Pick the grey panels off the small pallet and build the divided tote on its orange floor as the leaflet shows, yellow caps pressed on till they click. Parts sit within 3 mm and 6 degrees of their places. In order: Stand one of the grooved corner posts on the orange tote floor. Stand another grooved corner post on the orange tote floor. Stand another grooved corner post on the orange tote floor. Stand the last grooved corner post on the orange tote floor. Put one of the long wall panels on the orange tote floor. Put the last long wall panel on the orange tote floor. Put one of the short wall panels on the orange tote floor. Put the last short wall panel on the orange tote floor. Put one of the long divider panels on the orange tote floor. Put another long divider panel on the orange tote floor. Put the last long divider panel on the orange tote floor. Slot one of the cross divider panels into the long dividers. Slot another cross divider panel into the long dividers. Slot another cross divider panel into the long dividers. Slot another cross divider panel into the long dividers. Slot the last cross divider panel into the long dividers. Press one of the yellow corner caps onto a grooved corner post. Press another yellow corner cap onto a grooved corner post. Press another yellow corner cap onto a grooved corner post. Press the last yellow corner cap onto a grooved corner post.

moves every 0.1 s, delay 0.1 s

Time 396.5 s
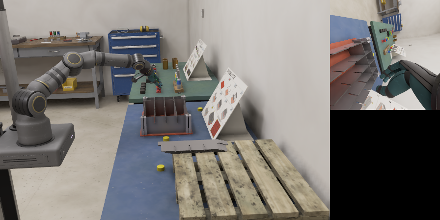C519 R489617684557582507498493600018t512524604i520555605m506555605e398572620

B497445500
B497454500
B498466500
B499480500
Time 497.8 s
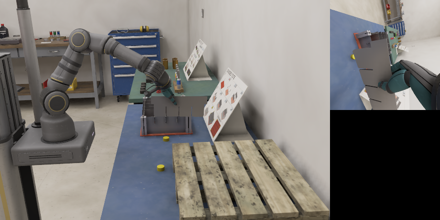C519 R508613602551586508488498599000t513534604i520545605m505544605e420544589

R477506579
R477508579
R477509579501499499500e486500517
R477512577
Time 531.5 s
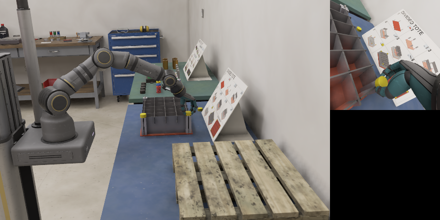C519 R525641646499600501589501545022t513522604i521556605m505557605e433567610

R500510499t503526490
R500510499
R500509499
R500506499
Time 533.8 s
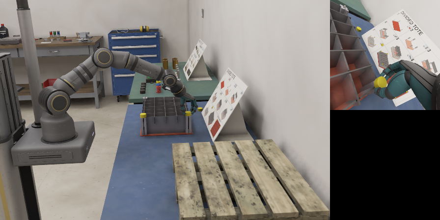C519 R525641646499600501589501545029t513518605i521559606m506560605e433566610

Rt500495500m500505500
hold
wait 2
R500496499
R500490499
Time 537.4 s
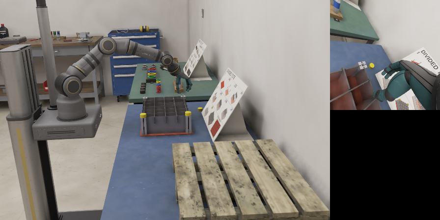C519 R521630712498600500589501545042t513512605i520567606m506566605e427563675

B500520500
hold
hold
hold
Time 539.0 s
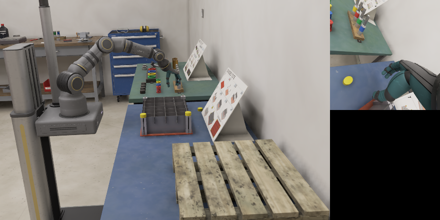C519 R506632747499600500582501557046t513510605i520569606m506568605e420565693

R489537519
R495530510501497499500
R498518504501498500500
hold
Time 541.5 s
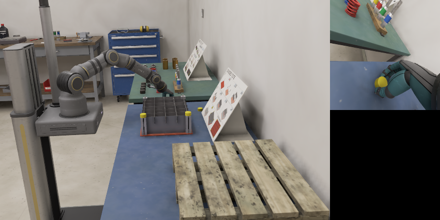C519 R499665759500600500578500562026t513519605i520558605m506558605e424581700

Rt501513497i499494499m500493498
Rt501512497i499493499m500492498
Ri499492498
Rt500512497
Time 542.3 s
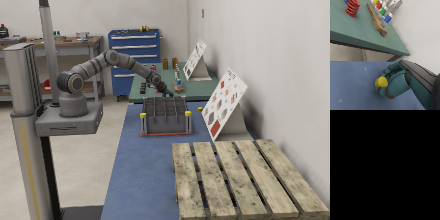C519 R499666759500600500578500562024t513521604i520556605m505557605e424581700

R500495499
R500486499
R500474499
R500462499e490481500
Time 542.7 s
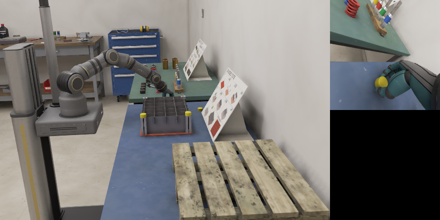C519 R499664759500600500578500562024t513521604i520556605m506558605e423581700

R505452494
R511446485
R520446473
R529451462
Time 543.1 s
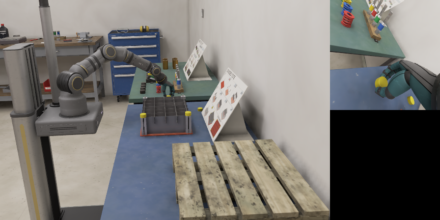C519 R500651757500600500578500562024t513521604i520556605m506557605e421574698

R535458454
R538465449
R539474449
R537485451
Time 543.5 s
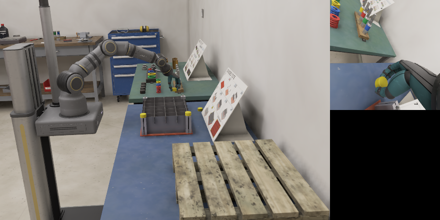C519 R510636744500600500578500562024t513521604i520556605m506557605e425567690

R530496460
R521507472
R511511484
hold
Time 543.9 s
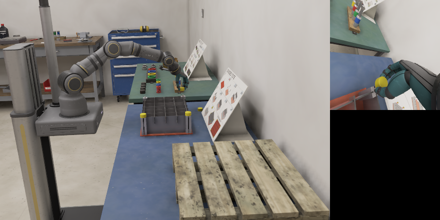C519 R520634731500600500578500562024t513521604i520556605m506557605e431568684

hold
R500501498
hold
hold
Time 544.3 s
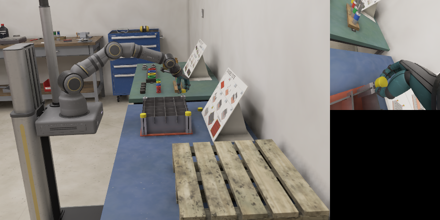C519 R521636729500600500578500562024t513521604i520556605m506557605e432569683

R499503499499500499500
R499506498
R499508498498500499500
R499508499
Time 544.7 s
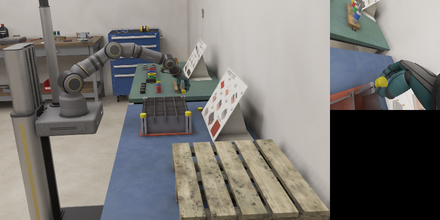C519 R521637729500600499578500562024t513521604i520556605m506557605e432569683

R499507499
R499506499
hold
R500502499t501510498m499494498
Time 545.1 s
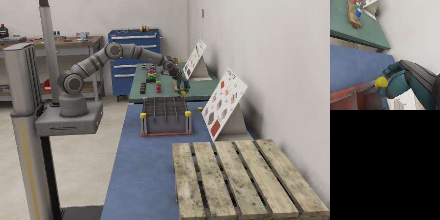C519 R521640728501600498578500562024t513521604i520556605m506557605e432570683

hold
hold
hold
R500502499t501512497i499495499m500493497
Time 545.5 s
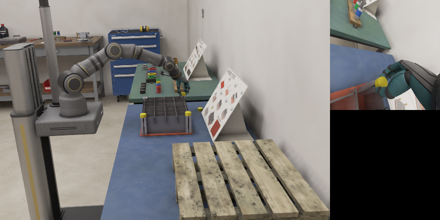C519 R521640728501600498578500562023t513521604i520556605m505557605e432570684

R500505499t501519494i499492498m500490496
R500507499t502521493i499491497m500489495
R500508499t502522492i499490497m500488495
R500508499t502524492i498489497m500487495
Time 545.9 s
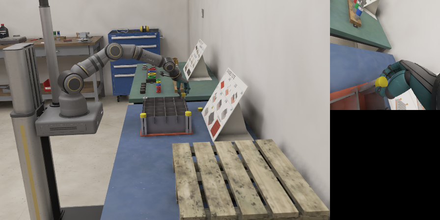C519 R521641728501600498578500562022t513522604i520556605m505557605e432570684

R500509499t502526491i498488497m500487495
R500509499
R500507499
R500504499t502527490
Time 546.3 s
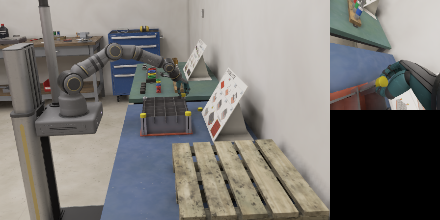C519 R521642729502600499578500562021t513521604i521555605m505556604e433571684

R500501499
R500498499
R500496499
hold
hold
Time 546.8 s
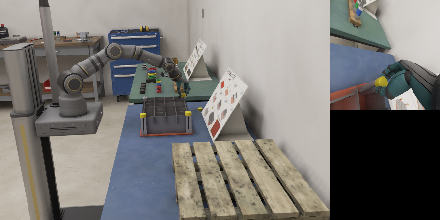C519 R521641729501600498578500562022t513522604i521555605m505556605e432571683

hold
Rt501514496i499494498m500493497
Rt500499500i500499500m500499500
Ri500501500m500501500
Rt500499500i500502500m500501500
Rt500499500i500502500m500502500
Rt500498500i500503500m500503500
Rt500492500i500508500m500509500
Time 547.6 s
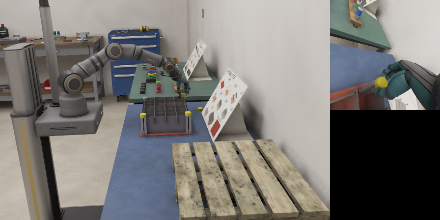C519 R521641729501600498578500562027t513519605i521558605m505559605e432570683

Ri499508500m500508500
Rt500495500m500505500
hold
hold
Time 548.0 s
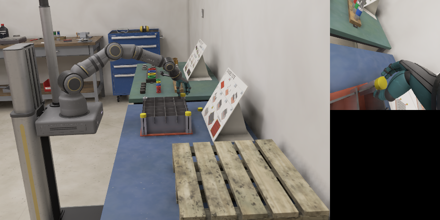C519 R521641729501600498578500562041t513512605i520566606m505567605e432570683

hold
R500496499
R500490499
R500482499
R500474499
R500472499
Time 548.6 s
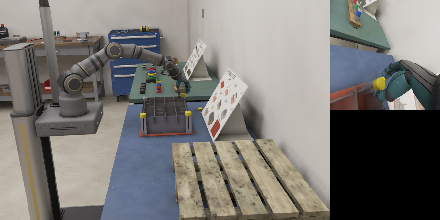C519 R521638728501600498578500562042t512512605i520566605m505567605e431569683

R500475499
R500482499
hold
hold
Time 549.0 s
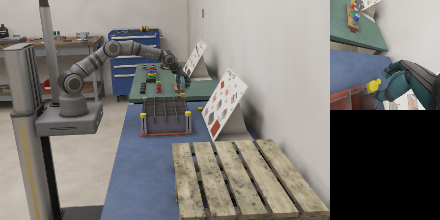C519 R521630728501600498578500562042t512512605i520566605m505567605e430567683

hold
hold
B501500500
B508502500
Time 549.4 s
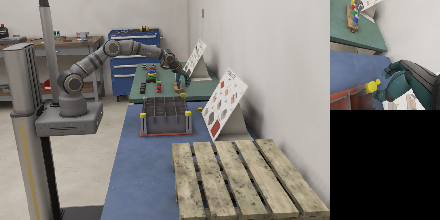C519 R521630728501600498578500562042t512512605i520566605m505567605e430567683

B521505500
B535508500
B547511500
B555513500
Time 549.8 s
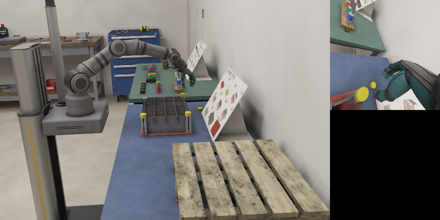C519 R531629731501600498578500562042t512512605i520566605m505567605e438567685

B558513500
B556512500
B550511500
B539509500
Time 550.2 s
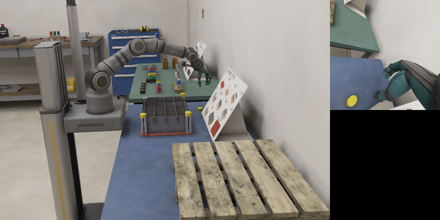C519 R555630738501600498578501562042t512512605i520566605m505567605e461567692

B525506500
hold
hold
hold
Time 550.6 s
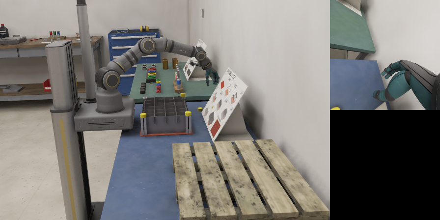C519 R563630741501600498578500562042t512512605i520566605m505567605e472567695

hold
hold
hold
R499499499500499500500
R497498497500495500500t500498500i500502500m500502500
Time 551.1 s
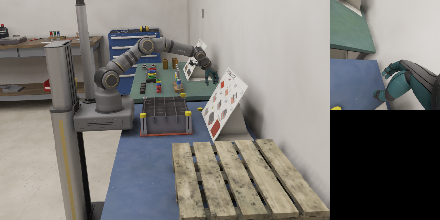C519 R563630741501600498578500562042t512512605i520566605m505567605e472567695

R493498495500488500500
R487497491501479501500i500502500
R481497487501470501500
R475503484501461501500
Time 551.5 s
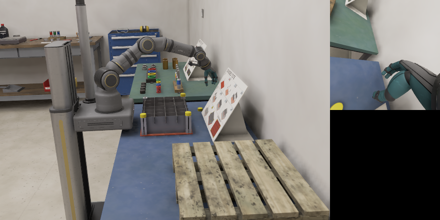C519 R560629739501600498568501573046t512510605i520568605m505569605e473564690

R471512482501456501500
R474527484501456501500
R479541487502461501500
R487543491502471501500
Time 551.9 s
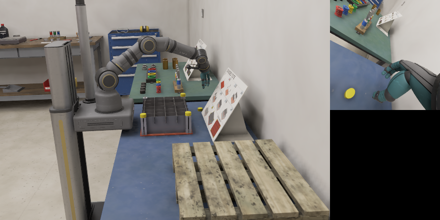C519 R553633735501600499534501594046t512510605i520568605m505569605e476564683

R493537494501481501500
R497522497500490501500
R498511499
hold
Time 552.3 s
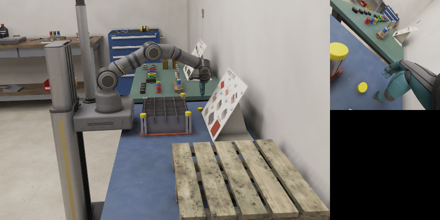C519 R549645733500600500507500600046t512510605i520568605m505569605e481571681

hold
hold
R498508499
R495518499
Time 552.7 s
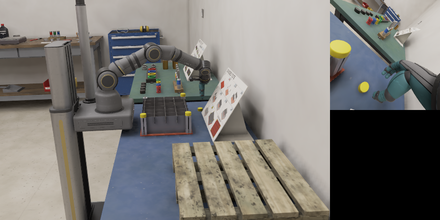C519 R549646733500600500506500600046t512510605i520568605m505569605e482572681

R492528499
R492532500
R493533500
R496532499
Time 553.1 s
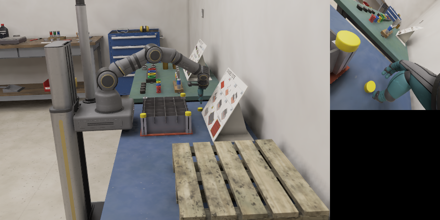C519 R547655733500600500506500600046t512510605i520568605m505569605e483573681

R498529499e505514503
R499524499e504513503
R500516500e503510503
R500508499e501505501
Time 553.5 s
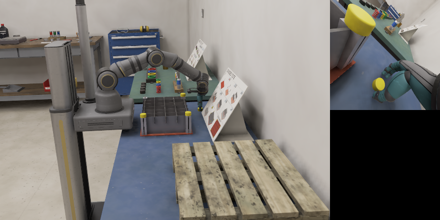C519 R546664733500600500506500600046t512510605i520568605m505569605e484578681

R500502499
Rt500503500i500497500m500497500
Rt500509500i500492500m500492500
Rt500512500i500488500m500488500
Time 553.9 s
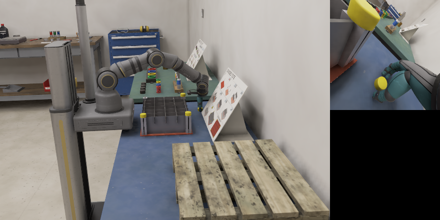C519 R546665733500600500506500600040t512513605i520566606m505566605e485579682

Rt500512500i500488500m500488500
Rt500501500i500498500m500499500
Rt501505499i499497499m500498499
Rt501511497i499495498m500497498
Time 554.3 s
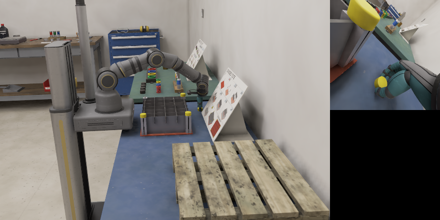C519 R546665733500600500506500600026t512519605i520558606m505558605e485579682

Rt501514496i499493498m500494498
Rt501512497
Rt501512497i499492498m500493498
hold
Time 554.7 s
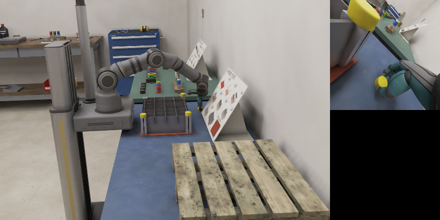C519 R546665733500600500506500600023t513522604i520558605m505557605e485579682

Rm500494498
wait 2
R500490499
R500478499
R500461499500498500500
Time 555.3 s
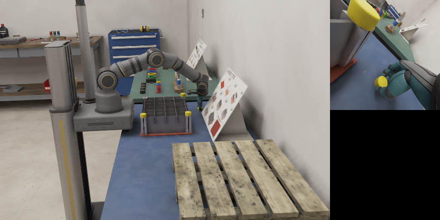C519 R546665733500600500506500600023t513521604i520557605m505557605e485579681

R498448499500495500500
R491437498500488500500
R481433497500482500500
R464439495500479500500
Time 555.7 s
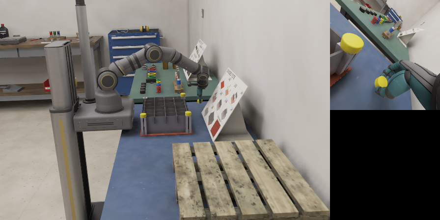C519 R545650733500600500501500600023t513521604i520557605m505557605e482571681

R447449493500479501500
R434462492500481501500
R426473492500483501500
R422483492500485501500e453457490
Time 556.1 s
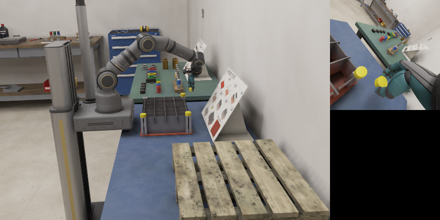C519 R531633731501600500479500598023t513521604i520557605m505557605e473557677

R420489492500487501500
R419495493500488501500
R419499492500488501500
R419504493500487501500
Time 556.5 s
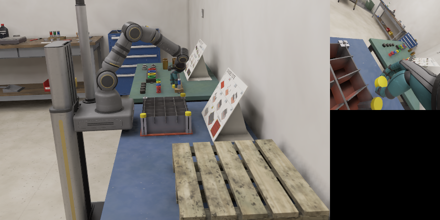C519 R503628729501600500463500593023t513521604i520557605m505557605e453542673

R421507493500487501500
R425512493499487501500
R433515494499487501500
R448517495499488501500
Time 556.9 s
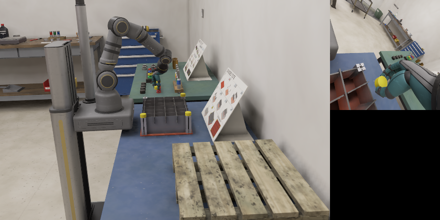C519 R481630727501600501452500588023t513521604i520557605m505557605e442538671

R464517496500489501500
R480512497
R491506498500496501500
R498502499
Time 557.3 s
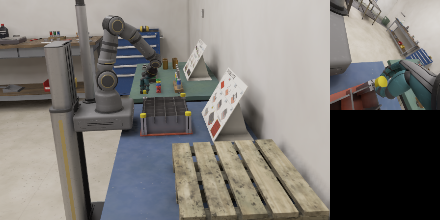C519 R467635726500600500442500581023t513521604i520557605m505557605e438537671

hold
hold
hold
hold
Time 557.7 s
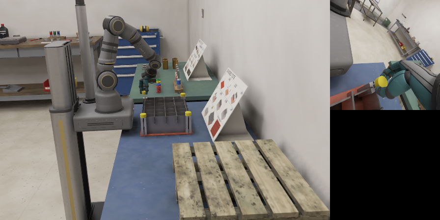C519 R466636726500600500441500580023t513521604i520557605m505557605e438537671

R501503499500500499500
R501507499499500499500
R501509499
R501509499
R501508499500500499500
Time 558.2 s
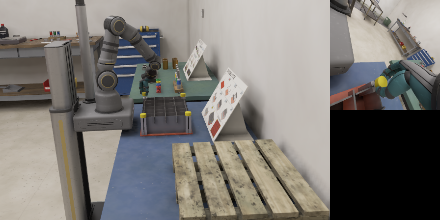C519 R466638726501600499441501580023t513521604i520557605m505557605e439537671

R501506499
R501504499
hold
hold
